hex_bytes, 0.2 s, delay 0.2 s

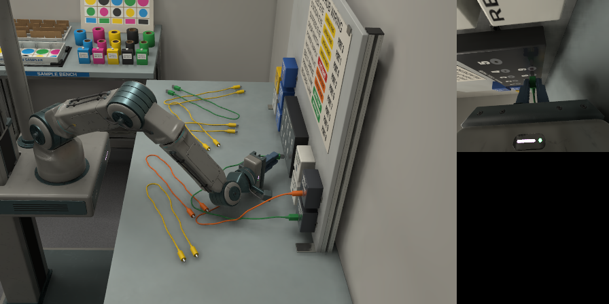R 176 901 1211, 65 1 76, 0 100 -1, 13. Base. Camera 968, 3 59 81, 100 -4 0

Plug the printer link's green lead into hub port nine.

82B802829800800800FFF800800800
